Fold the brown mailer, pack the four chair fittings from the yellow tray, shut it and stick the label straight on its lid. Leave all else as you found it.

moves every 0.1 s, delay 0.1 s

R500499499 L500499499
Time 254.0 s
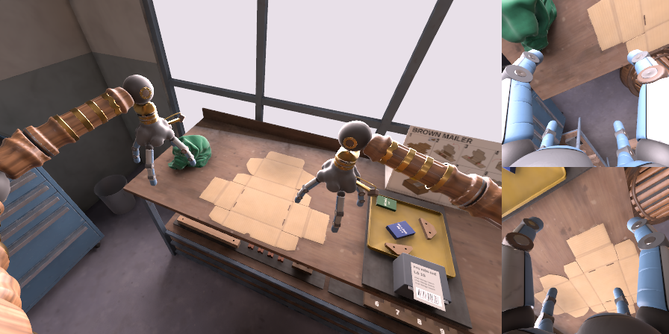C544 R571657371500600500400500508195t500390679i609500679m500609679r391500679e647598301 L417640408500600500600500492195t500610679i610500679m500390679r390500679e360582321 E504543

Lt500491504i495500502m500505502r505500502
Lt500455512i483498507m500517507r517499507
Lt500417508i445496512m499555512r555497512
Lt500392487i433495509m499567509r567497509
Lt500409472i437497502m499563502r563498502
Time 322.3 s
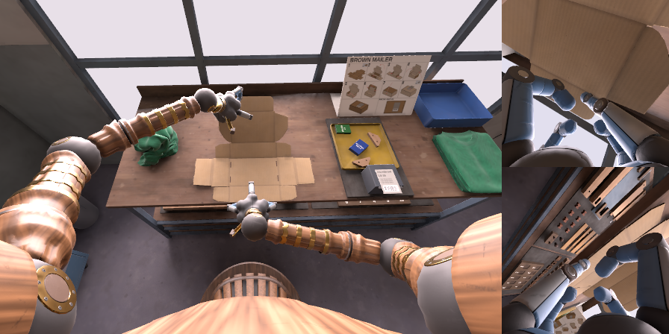C559 R502723339498580560497440580015t500500679i534500632m500534632r465500632e604662273 L485686440534574558462567436015t500500679i534500632m500466632r466500632e388616326 E498559

hold
hold
R501500499
R502500499
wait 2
L500497496
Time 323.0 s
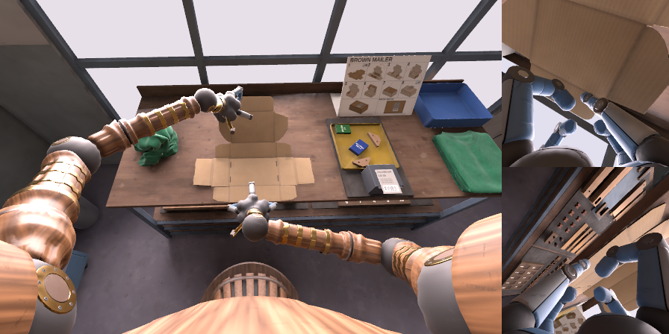C559 R502723339498580560497440580015t500500679i534500632m500534632r465500632e605662273 L485686440534574558462567436015t500500679i534500632m500466632r466500632e388616326 E498559

L500486483
L500475469e481495491
L500474460499504501500
L500481459498509502500
L501493464498514504500
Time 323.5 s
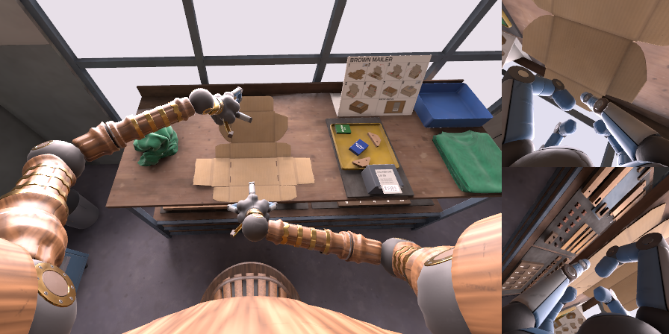C559 R502723339498580560497440580015t500500679i534500632m500534632r465500632e605662273 L485676424536575555457566438015t500500679i534500632m500466632r466500632e378614321 E498559

L502504470497517505500e486478502
L502509476496518505500e491476507
L502512478496519504500e494477508
L502513478496519504500
L502512479497518505500
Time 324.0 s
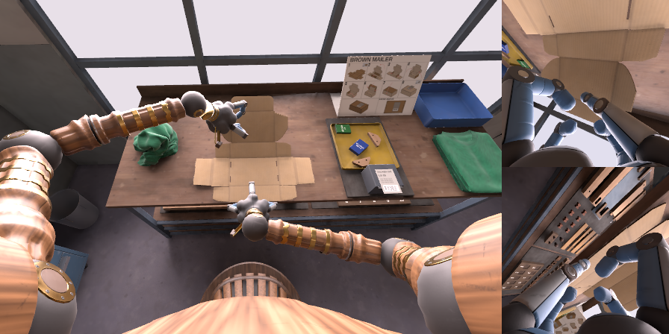C559 R502723339498580560497440580015t500500679i534500632m500534632r465500632e605662273 L486681410545581537433558454015t500500679i534500632m500466632r466500632e372603323 E498559

L502511479497518505500
L502512479496518505500
L502512479496518505500
L503512479497518504500
L502512480497518504500e509495509
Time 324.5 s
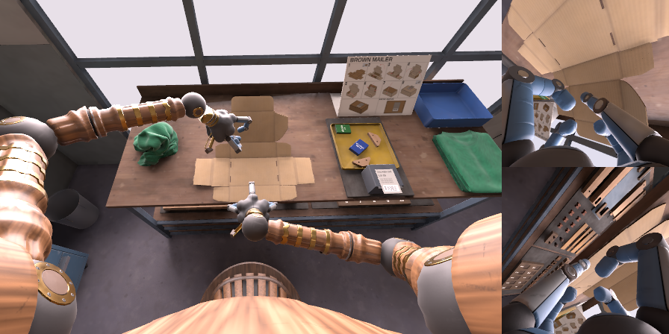C559 R502723339498580560497440580015t500500679i534500632m500534632r465500632e605662273 L487688398547587517416550477015t500500679i534500632m500466632r466500632e374597326 E498559

L502513479497518505500
L503512479497518505500
L503511481497517505500
L502506488498510503500
L501502495499503501500
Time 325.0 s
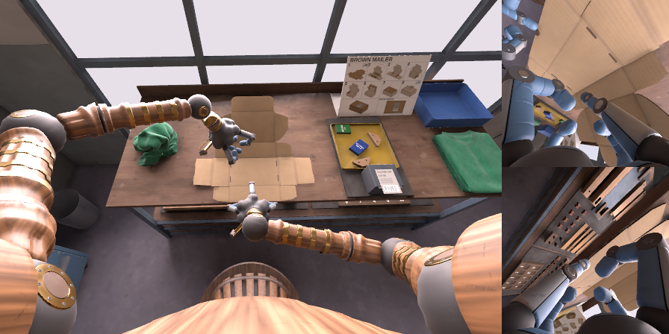C559 R502723339498580560497440580015t500500679i534500632m500534632r465500632e605662273 L488695388542591500409542501015t500500679i534500632m500466632r466500632e378597330 E498559

hold
L500499499
Li500500501r500500501
Lt500495497i496499513m500504512r504500513
Lt500485491i492498535m499508535r508499535
Lt500480488i495496549m499506549r505497549
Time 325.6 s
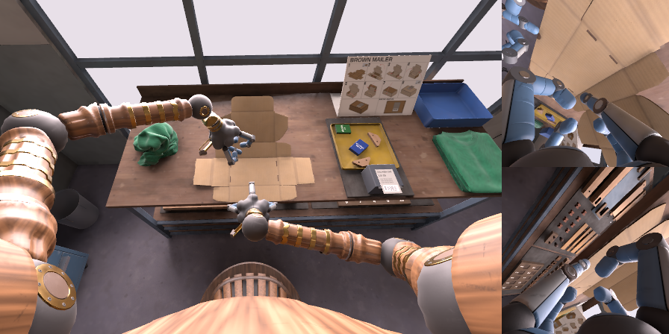C559 R502723339498580560497440580015t500500679i534500632m500534632r465500632e605662273 L488695388542591499409542501006t500494676i531499648m500468648r468500648e379597330 E498559

Lt500479486i505496542m499495542r495497542
Li500497520m499499520r500498520
Lt500489491m500503505
Li494499500m500506500
Lm500506499r503500500
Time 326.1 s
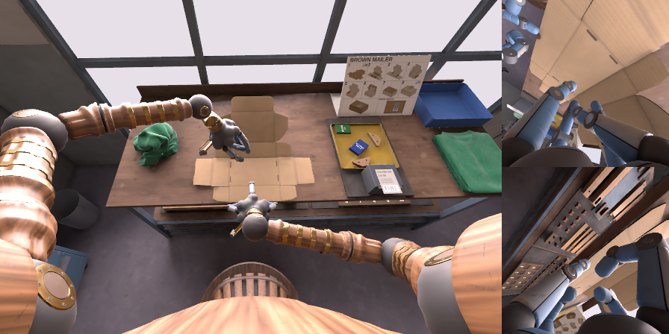C559 R502723339498580560497440580015t500500679i534500632m500534632r465500632e605662273 L488695388542591499409542501000t500473661i532495689m499466689r468497689e379597330 E498559

L500501498i500500501m500502500
L500512496500500501500m500502500r500500501
L501524493500500502500r499500501e508509502
L501529491500500502500m500502500
L500528492501500503500
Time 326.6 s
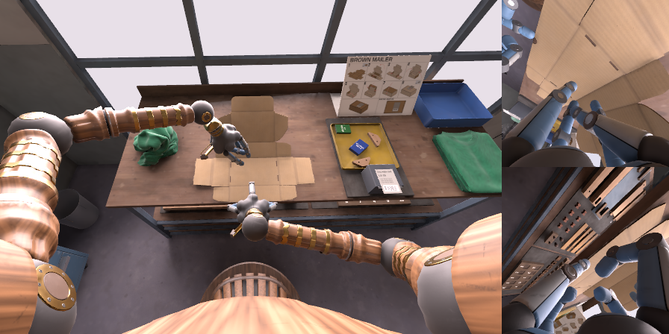C559 R502723339498580560497440580015t500500679i534500632m500534632r465500632e605662273 L488704386540591499409540501000t500472661i532495690m499464690r468497690e381600330 E498559

L500529491
L501527492500500502500m500504499e510513500
L500521494e509509502
L500515498
L500512499
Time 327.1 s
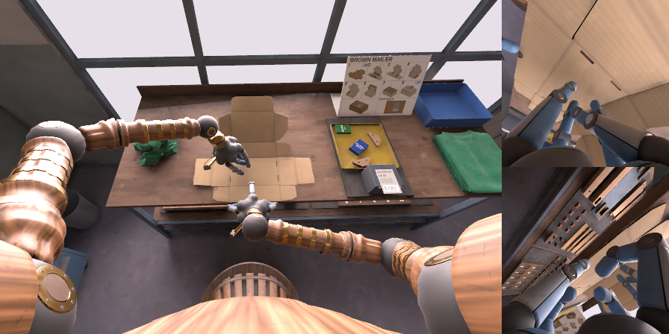C559 R502723339498580560497440580015t500500679i534500632m500534632r465500632e605662273 L488717383538593499407538501000t500472661i532495690m499465690r468497690e384606329 E498559

L500511499t500498498m500502500
L500511499
L500512497t500499499r499500500
L501512497t500498498i500501500m500504499
Lr498503500
